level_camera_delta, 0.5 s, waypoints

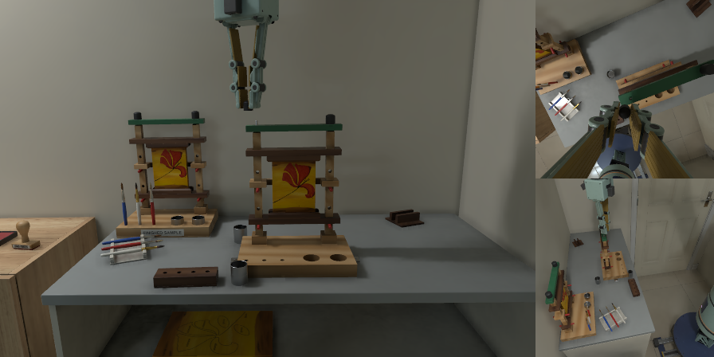R -44 22 894, -1 100 -1, 86 1 -51, 20. Base. Camera 402, 0 23 97, 100 2 0

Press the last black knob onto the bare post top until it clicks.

R518515510501501499490 B500500500
